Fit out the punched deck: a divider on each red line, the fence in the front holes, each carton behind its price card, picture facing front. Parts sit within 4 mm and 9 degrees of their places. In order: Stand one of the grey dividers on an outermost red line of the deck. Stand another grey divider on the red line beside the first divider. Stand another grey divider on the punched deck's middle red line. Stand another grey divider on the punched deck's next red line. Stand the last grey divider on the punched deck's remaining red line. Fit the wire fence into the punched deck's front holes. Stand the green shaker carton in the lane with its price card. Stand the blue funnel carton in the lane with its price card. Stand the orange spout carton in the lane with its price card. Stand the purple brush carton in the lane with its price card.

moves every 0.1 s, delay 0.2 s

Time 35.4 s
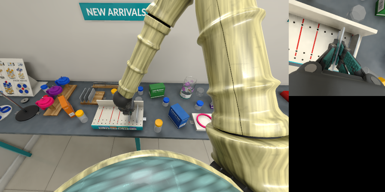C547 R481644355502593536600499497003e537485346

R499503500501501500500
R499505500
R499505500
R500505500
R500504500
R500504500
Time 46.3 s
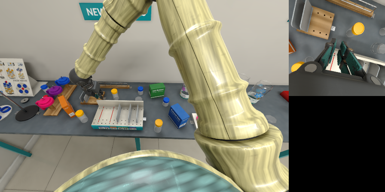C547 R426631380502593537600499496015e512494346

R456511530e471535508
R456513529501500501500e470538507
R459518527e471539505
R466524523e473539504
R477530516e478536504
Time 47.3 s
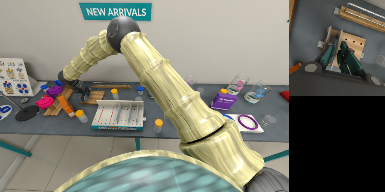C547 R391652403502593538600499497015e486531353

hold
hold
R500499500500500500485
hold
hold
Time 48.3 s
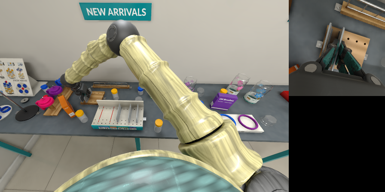C547 R391655403502592538600500497003e486533353

R511469492
R520467484e520464496
R528470476e524460495
R533473473e526459493
R535477471e526461492
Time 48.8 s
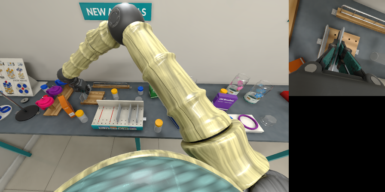C547 R396643399501592539600500497003e491520351

R536480470e525464490
R537482470e525465489
R538483469e525467488
R538484469e525469487
R538487469e524472487
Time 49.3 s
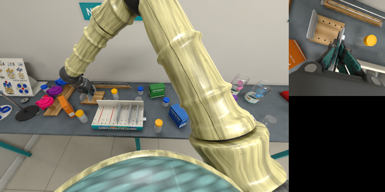C547 R413631386501592539600500497003e505498346

R539491469e523474487
R539497468e519477487
R539505468499501499500e514482488
R534518472e503492492
R528530478e492501497
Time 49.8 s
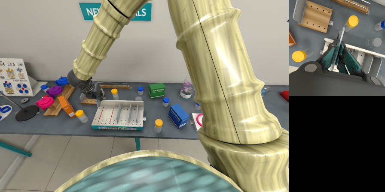C547 R436624367501592539600500497003e518483338

R518537486e483511503
R509538492e478517508
R503530496e481516507
R501518499e488511505
R500508499e496506503
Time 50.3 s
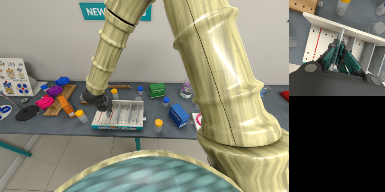C547 R449639357502592538600499496003e513484337

hold
hold
hold
hold
hold
R500501501
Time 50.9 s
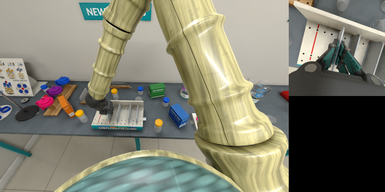C547 R449644356502592538600499496003e510487339

R499503501500500501500
R499504500
R500504500
R500504500
R500504500
R500504500
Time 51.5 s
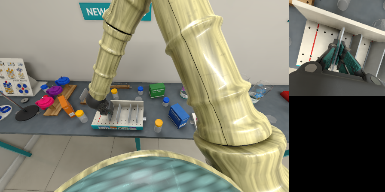C547 R449646357501592538600500496003e509488339

R500503500
R500502500
hold
hold
R500500500499500500510
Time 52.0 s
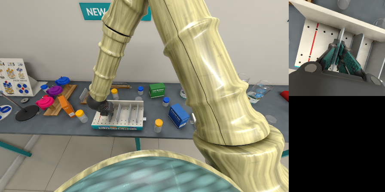C547 R449648357501592538600500496003e508489340

R500500500499500500509
hold
hold
R500496499
R500490499
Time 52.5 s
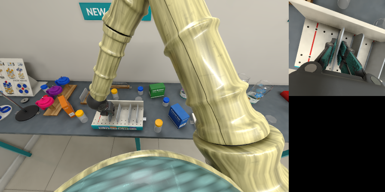C547 R449648357501593538600500496015e508489340

R500479500e513487495
R500468500e521481492
R496465503e521481491
R488470508e514489495
R476479518e504500502
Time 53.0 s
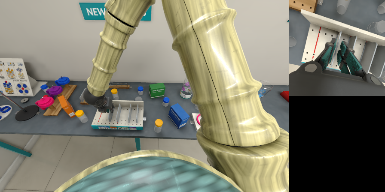C547 R449639357501593538600500496015e514484337

R464488525500500500500e494511508
R459495529e486518512
R457499530501500500500e481522513
R457501531e479525512
R457504531e477527511
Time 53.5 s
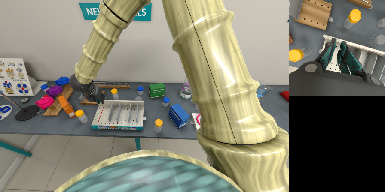C547 R435629367501593537600500496015e514485339

R457505531e476528511
R457506531e475530510
R457508530e474532509
R457509530502499501500e474534508
R457511530e473537507
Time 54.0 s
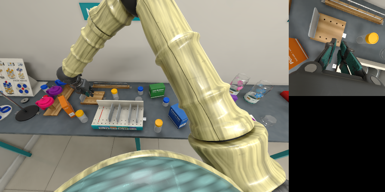C547 R409631385502593537600499496015e502501346

R458515530e472541506
R463519527
R469525522
R479530515
R490535507e492535508
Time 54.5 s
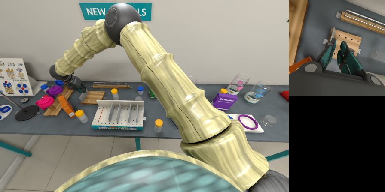C547 R389638399502593538600500497015e488522350

R498532502e500531512
R501524501501500500500e500521507
R500513499
R499506498
hold
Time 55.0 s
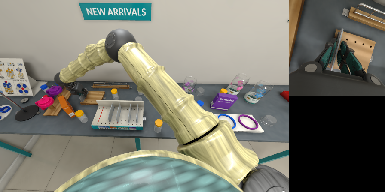C547 R383655403502592539600499497015e483539353

hold
hold
R500499499500500500485
hold
hold
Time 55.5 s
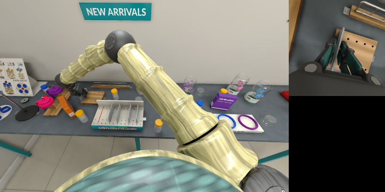C547 R383655403502592539600500497015e482540353

hold
hold
R500500500
R500497500
R500490500
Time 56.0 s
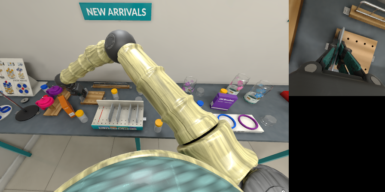C547 R383655403502592539600500497003e482540353

R503480498
R507471493
R515467485e517466499
R524469476e523460499
R530473470e525457496
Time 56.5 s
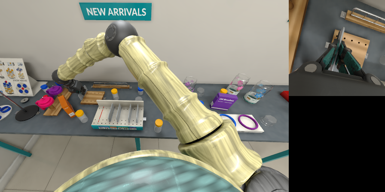C547 R385648402501592539600500497003e485533352

R533477466e525459494
R535481465e525462493
R535483465e523464492
R535485465e522466490
R536486465e522468489
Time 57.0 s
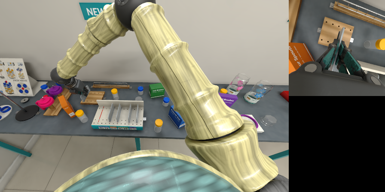C547 R403633385501592540600500497003e498510350

R537488464e522470489
R537490464e520472488
R534500466e514480490
R529514470e505491494
R521528478e493502499
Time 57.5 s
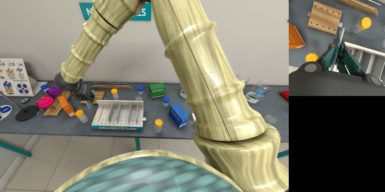C547 R422626366501592540600500497003e509493343

R513538487e484513503
R506537494e482517505
R502526497e486515504
R501514499e492509503
Re497504501
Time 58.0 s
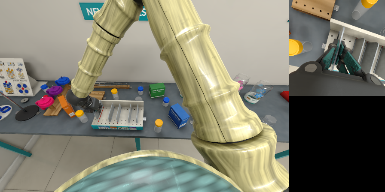C547 R431642357502592539600499497003e506494343

R500500500
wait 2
R500501500
R500502500
R499504499500500501500
R499504499
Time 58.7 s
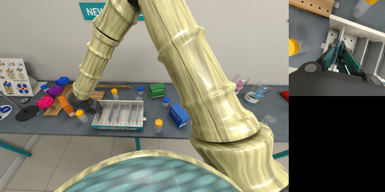C547 R431645357502592539600500497003e504496343

R500504500
R500504500
R500505500
R500504500
R500502500
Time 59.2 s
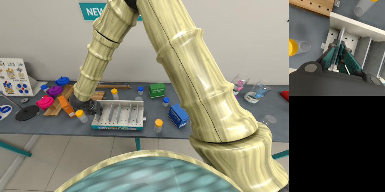C547 R430647357501592539600501497003e503498344

R500501499
hold
hold
hold
R500500500499500500516
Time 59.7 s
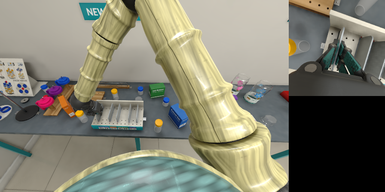C547 R430648357501592539600501497003e502498344

hold
R500501500500500500500
hold
R500496500
R500488500e508495500
R500478502500501500500e514490500
